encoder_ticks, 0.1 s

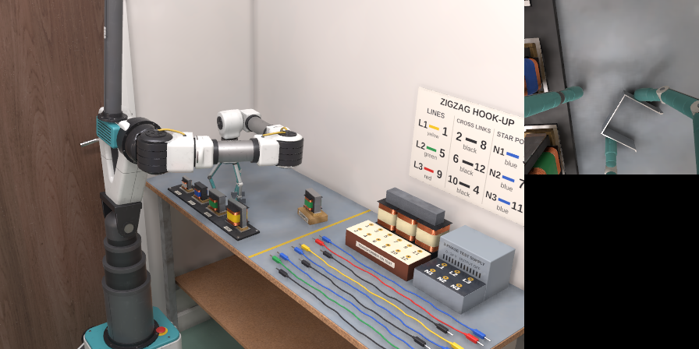R joints 92 26 -93 107 -95 87 -68, 433 14 814, -1 0 -100, 86 -51 0, 71, tips 0 -47 200, 34 19 200, -35 19 200. Torso joints 268. Base. Camera -623 -1727 1837, 51 75 -42, 82 -57 0
3097,2338,994,3263,971,3041,1280,71,0,-47,200,34,19,200,-35,19,200,268,0,0,2048

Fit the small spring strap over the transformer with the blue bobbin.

3097,2338,994,3263,971,3041,1280,56,0,-46,199,31,18,200,-31,18,200,268,0,0,2048
